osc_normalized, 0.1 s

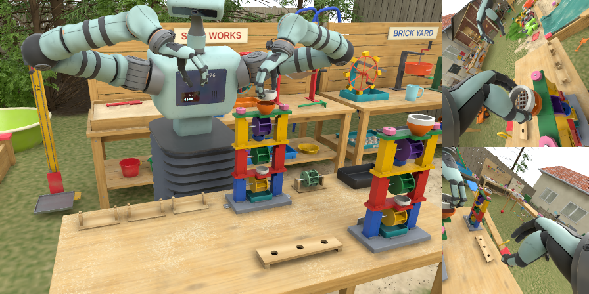R 454 -121 434, 10 34 -93, 86 45 26, 38, tips 12 14 104, 18 65 105, 3 65 105. L 403 108 381, 1 1 -100, -46 89 0, 52, tips 12 -5 105, 18 -70 105, 3 -70 105. Base. Camera 1275 -373 594, -87 34 -37, 36 93 1

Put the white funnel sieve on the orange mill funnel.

[0.000, 0.004, 0.000, 0.000, 0.000, 0.000, 0.05, 0.000, 0.000, 0.000, 0.000, 0.000, 0.000, 0.000, 0.000, 0.000, -0.003, 0.000, -0.005, 0.000, 0.000, 0.000, 0.06, 0.000, 0.000, 0.000, 0.000, 0.000, 0.000, 0.000, 0.000, 0.000, 0.000, 0.000, 0.000]
